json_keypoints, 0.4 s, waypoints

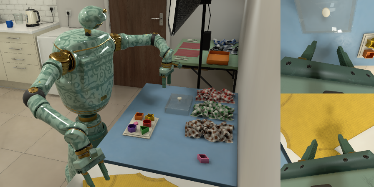R 591 -581 889, 50 -5 -87, -12 -99 -1, 61. L 441 298 935, 2 0 -100, -1 -100 0, 61. Base. Camera 1144 -1174 1638, -47 77 -43, 86 52 -2
{"right": {"points": [531.1, -574.6, 993.5, 595.3, -540.6, 889.8, 585.7, -620.8, 889.1]}, "left": {"points": [439.2, 297.3, 1054.8, 440.7, 257.3, 934.7, 441.6, 338.0, 935.0]}, "base": [0.0, 0.0, 0.000]}

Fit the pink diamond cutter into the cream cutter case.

{"right": {"points": [530.9, -574.7, 993.2, 595.2, -540.7, 889.6, 585.6, -620.9, 888.8]}, "base": [0.0, 0.0, 0.015]}
